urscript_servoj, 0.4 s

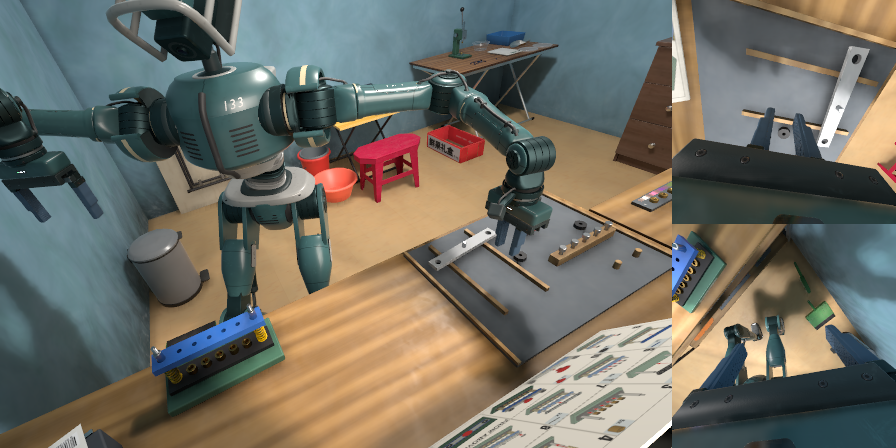R joints 128 65 -103 126 -65 99 -120, 329 -255 310, 0 0 -100, 0 -100 0, 110. L joints 101 106 -108 91 87 -83 -75, 267 626 113, 0 -1 -100, -87 -50 0, 27. Torso joints 323. Base. Camera 826 359 623, -79 -13 -60, -7 99 -13
servoj([2.2338, 1.1425, -1.7946, 2.1953, -1.1276, 1.7222, -2.0859]) # right
rq_move(0) # right
servoj([1.7713, 1.8567, -1.8851, 1.5820, 1.5236, -1.4488, -1.3161]) # left
rq_move(193) # left
set_torso([0.323])
set_base([0.000, 0.000, 0.0000])

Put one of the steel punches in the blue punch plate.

servoj([1.7363, 1.7874, -1.9198, 1.1808, 1.6120, -1.3833, -1.6570]) # left
